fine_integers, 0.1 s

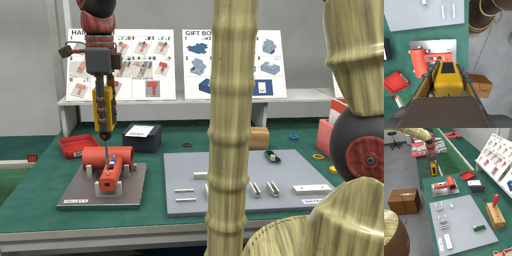R 389 503 225, 0 0 -100, -99 -17 -1, 41. Base. Camera -377 196 475, 94 11 -32, 12 -99 1
38892,50256,22532,-24006,20181,-22,4131,0,0,0

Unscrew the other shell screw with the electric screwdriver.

38816,50321,21885,-24006,20181,-23,3176,23,-2,-1
